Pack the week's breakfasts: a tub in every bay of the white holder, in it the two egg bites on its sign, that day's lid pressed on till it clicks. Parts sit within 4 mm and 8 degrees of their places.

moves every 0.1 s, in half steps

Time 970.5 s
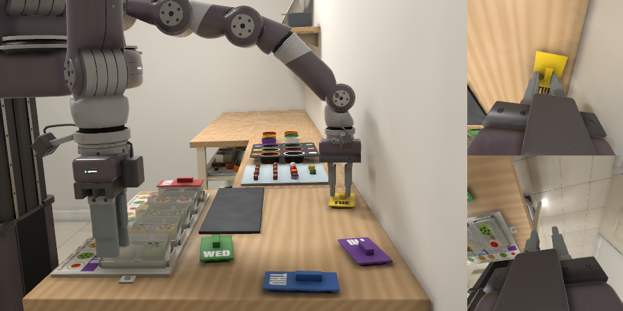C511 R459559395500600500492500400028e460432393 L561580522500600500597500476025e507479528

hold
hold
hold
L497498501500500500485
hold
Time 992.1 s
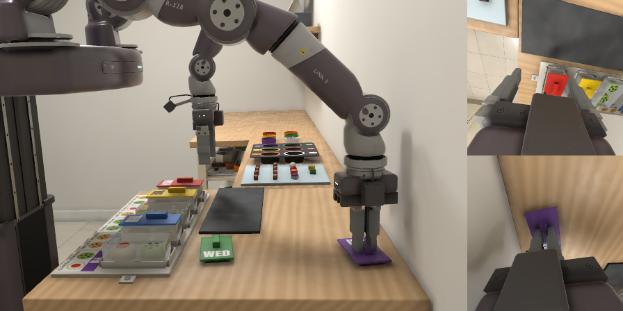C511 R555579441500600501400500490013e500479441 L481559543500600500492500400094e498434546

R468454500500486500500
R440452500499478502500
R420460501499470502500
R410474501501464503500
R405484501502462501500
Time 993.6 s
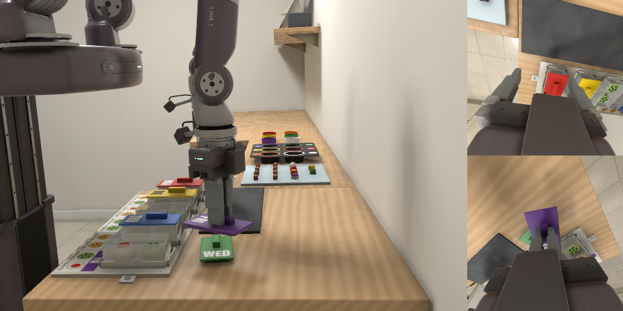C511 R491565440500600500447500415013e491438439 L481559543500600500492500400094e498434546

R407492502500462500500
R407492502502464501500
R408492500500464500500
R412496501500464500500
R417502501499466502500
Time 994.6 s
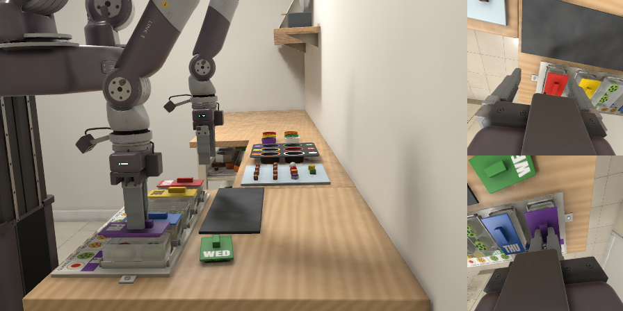C511 R458566439500600500491500400013e487446436 L481559543500600500492500400094e498434546

Re518508495
R498498499e515506496 Le498500499
hold
hold
hold
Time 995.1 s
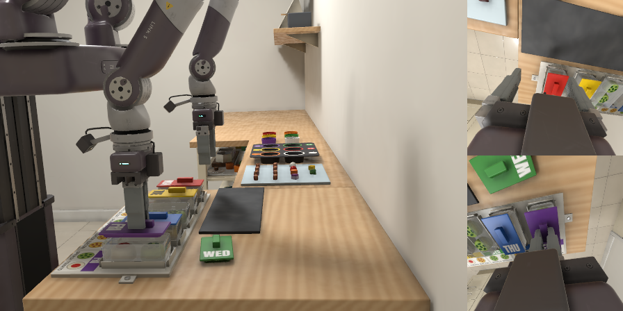C511 R458565439500600500492500400013e490447435 L481559543500600500492500400094e498434546

R498506499
R498512499
R498516499
R500516500
R500516500
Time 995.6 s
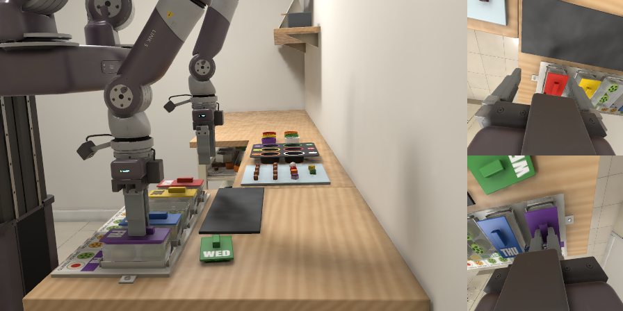C511 R458569439500600500492500400013e490450435 L481559543500600500492500400094e498434546

R498514499
R498516499
R498520499
hold
hold
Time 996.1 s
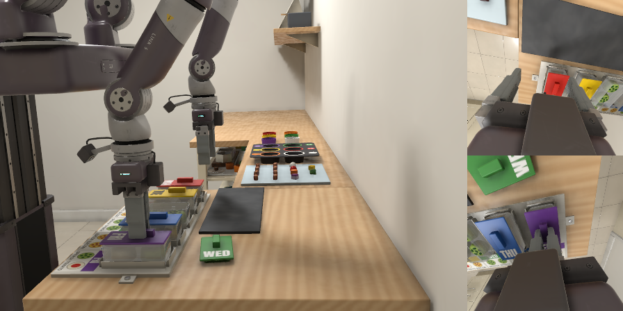C511 R458570439500600499492499400013e490451435 L481559544500600500492500400094e498434546

R498520499
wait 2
R498508499
R498496499
R498494499
R498494499500500500515
hold
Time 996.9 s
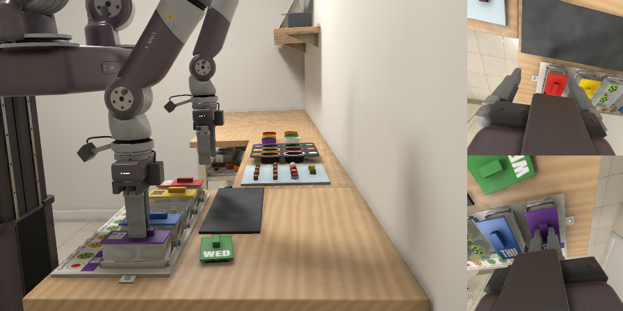C511 R458569439500600500492500400027e490450435 L481559543500600500492500400094e497434546

R497496501500500500500
hold
hold
hold
hold
R500486500500498500500
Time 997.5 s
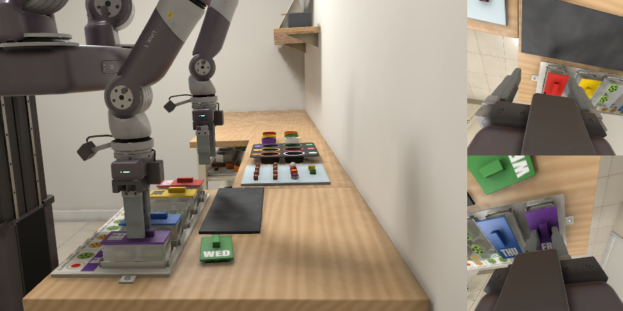C511 R458568439500600500492500400028e490450435 L481559543500600500492500400094e498434546

R503472502500492500500
R515464506500472500500
R531468511500452500500
R542484517500436500500
R547500520500426500500
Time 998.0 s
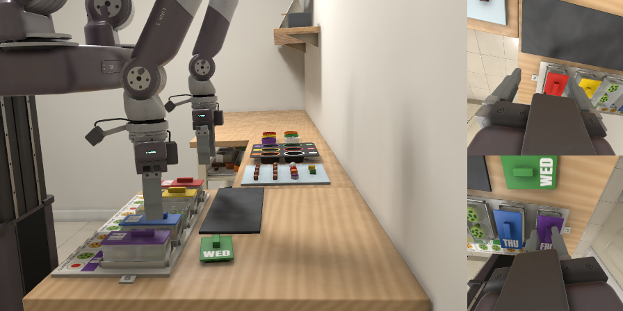C511 R466562442500600500531500405028e489440440 L481559543500600500492500400094e498434546

R550510519500422500500
R550514519501422498500
R550514519501422498500
R550512519500422500500
R550512519500422500500
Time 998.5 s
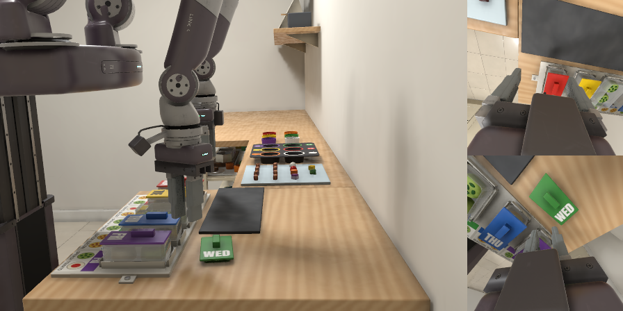C511 R479566448500600499586500449028e491440448 L481559543500600500492500400094e498434546

R551514518501422498500
R546518517501426498500
R540520515500436500500
R527522511500456500500
R514520505501476498500
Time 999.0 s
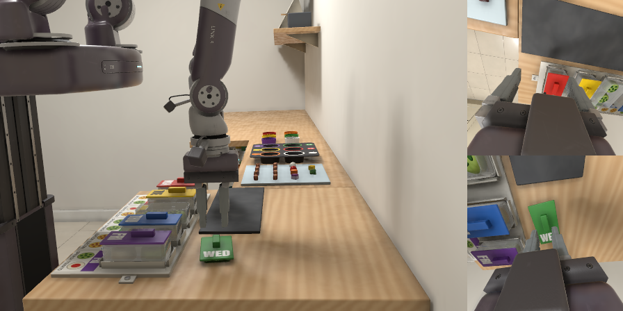C511 R490571452500600500600500502028e493444452 L481559543500600500492500400094e498434546

R504512501501488498500
hold
hold
hold
hold
R497506501
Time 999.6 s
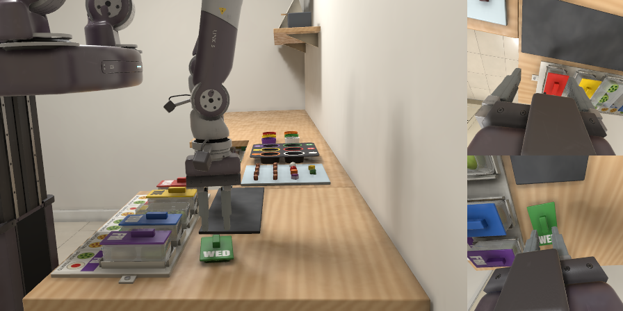C511 R490572452500600500600500505028e493446452 L481559543500600500492500400094e498434546

R498514503
R498526503
R497532501
R497528501
R497518501
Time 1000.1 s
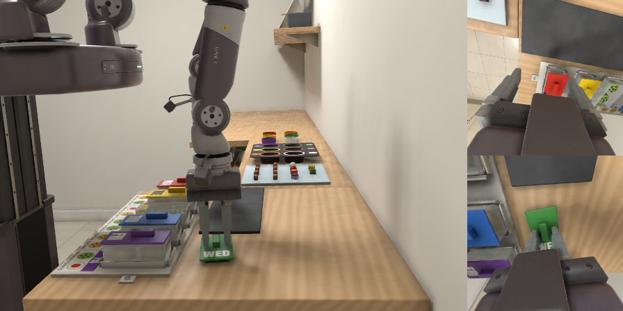C511 R490579452500600500600500505028e494452452 L481559543500600500492500400094e498434546

R497508501
hold
hold
R498498499500500500482
hold
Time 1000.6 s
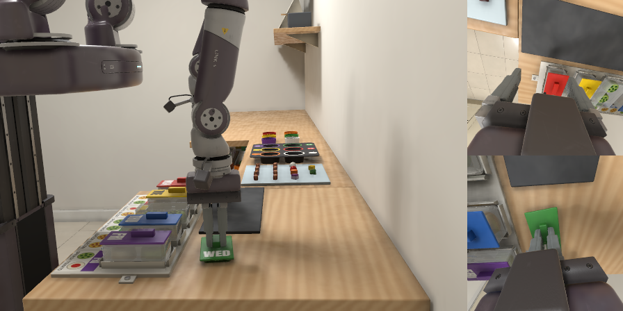C511 R490580453500600500600500505013e494453453 L481559543500600500492500400094e498434546

hold
R498500499500500500495
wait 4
R497486501
R497468501500502500500
R494440505500508500500
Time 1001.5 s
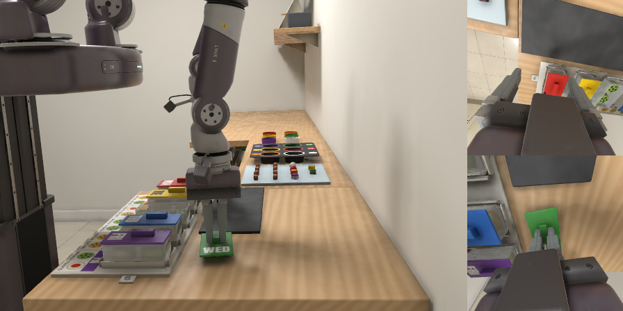C511 R490577453500600500600500504013e494450453 L481559543500600500492500400094e498434546

R489420512500516500500
R480420525500534500500
R470436537500554500500
R463464547500566500500
R460488552502572501500
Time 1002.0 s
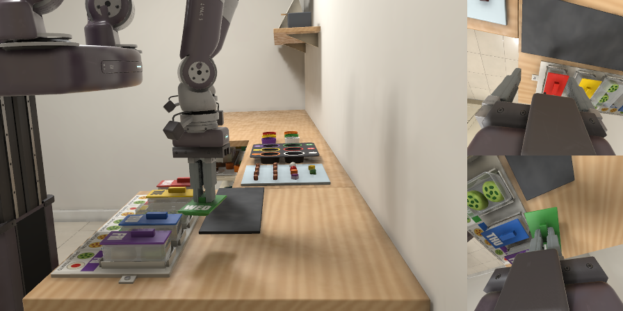C511 R484560460501600499595499468013e487434461 L481559543500600500492500400094e498434546

R457500553502576501500
R457502553502578501500
R457502556502578501500
R456502554502576501500
R454504553500576500500
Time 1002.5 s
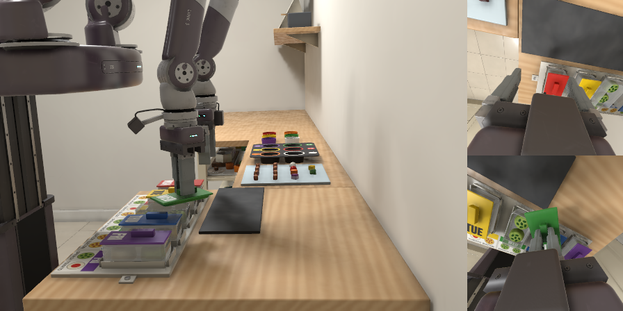C511 R473561474500600499552499414013e479434478 L481559543500600500492500400094e498434546

R457504553500576500500
R461508551503572499500
R465512544503562499500
R475518529502544501500
R485518514502524501500
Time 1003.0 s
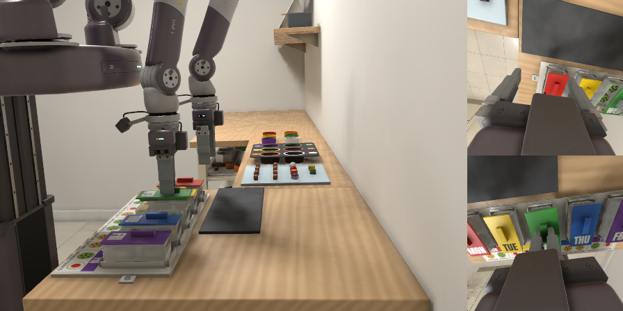C511 R463564486500600499496499400013e470438492 L481559544500600500492500400094e498434546

R492512504502510501500
R497504501
hold
hold
hold
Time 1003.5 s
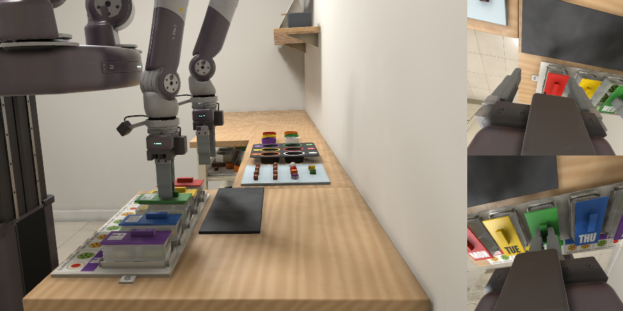C511 R463565487499600500492500400013e469439493 L481559544500600500492500400094e498434546

R496506499501500498500
R494512501
R493516500
R494516498
R497516498
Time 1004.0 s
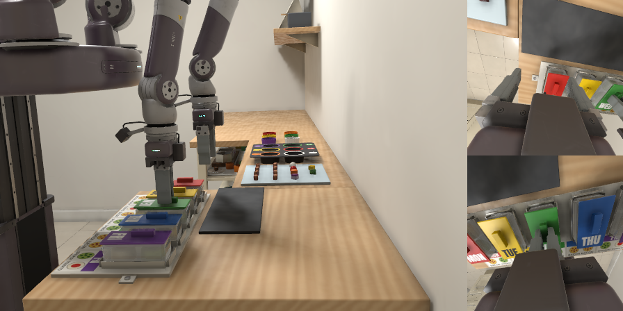C511 R462569487500600500492500400013e469443494 L481559544500600500492500400094e498434546

R498514499
R498516499
R498520499
hold
hold
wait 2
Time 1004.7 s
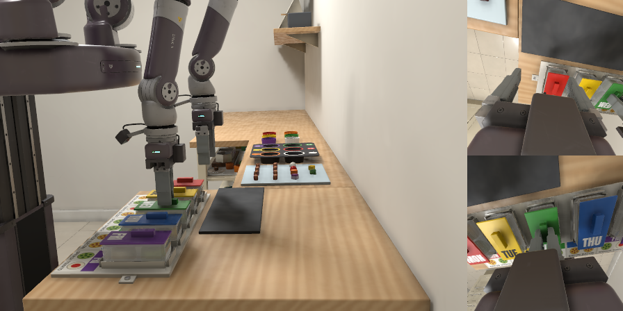C511 R462570487500600500492500400013e469444494 L481559543500600500492500400094e498434546

R498508499
R498498499
R498496499
R497496498500500500515
R497496498
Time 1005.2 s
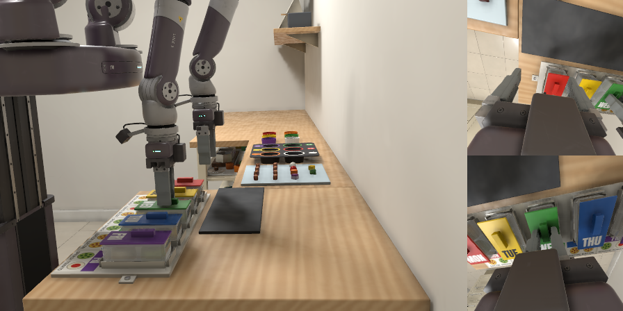C511 R462569487500600500492500400028e469443494 L481559544500600500492500400094e497434546

R497496498
hold
hold
hold
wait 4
R499488497
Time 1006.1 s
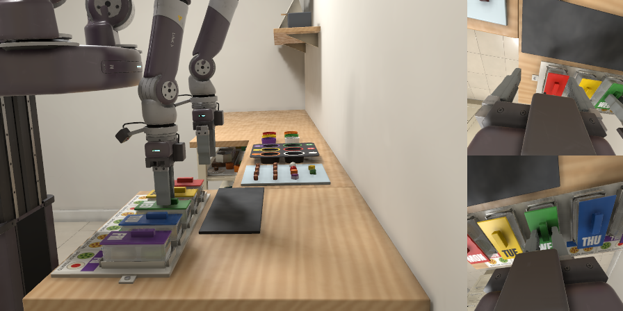C511 R462569487500600500492500400028e469443494 L481559544500600500492500400094e498434546

R505476496
R525464495
R543458493
R562466491
R569480491498500499540
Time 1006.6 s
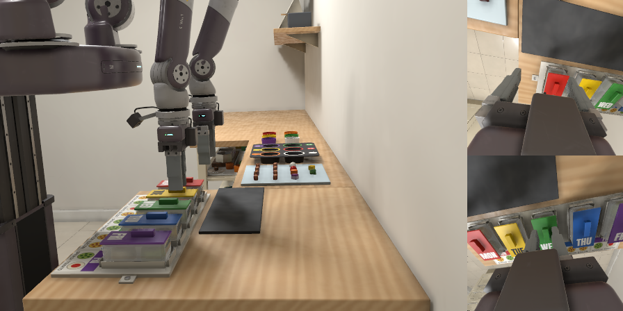C511 R471561486500600500492500400028e473434487 L481559544500600500492500400094e498434546

R556488492498500499540
R532494495500500500540
R514496497500500500533
R501498498
hold
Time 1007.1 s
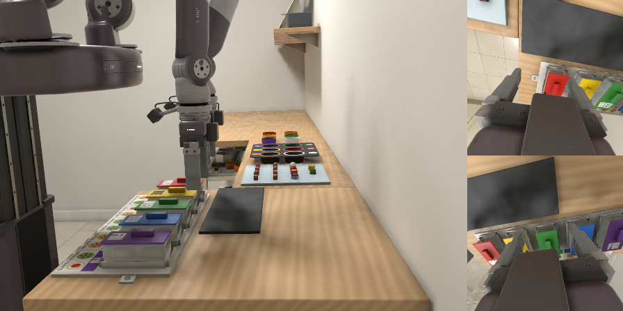C511 R480559485500600500492500400094e477432483 L481559544500600500492500400094e498434546

hold
hold
hold
hold
hold
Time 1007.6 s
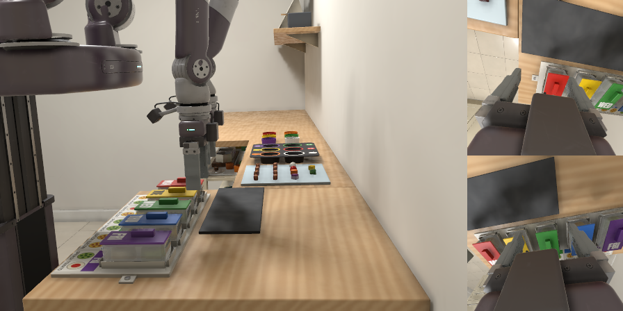C511 R480559486500600500492500400094e477432483 L481559544500600500492500400094e498434546

hold
hold
hold
hold
hold
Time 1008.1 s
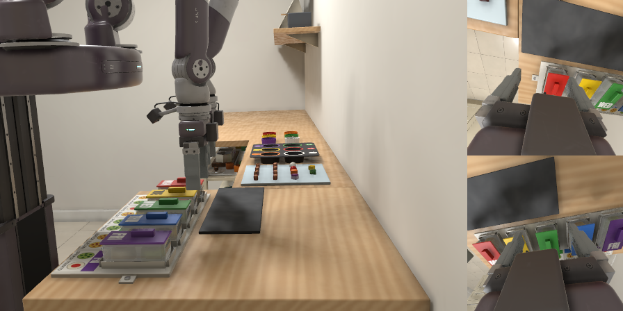C511 R480559486500600500492500400094e477432483 L481559544500600500492500400094e498434546

done
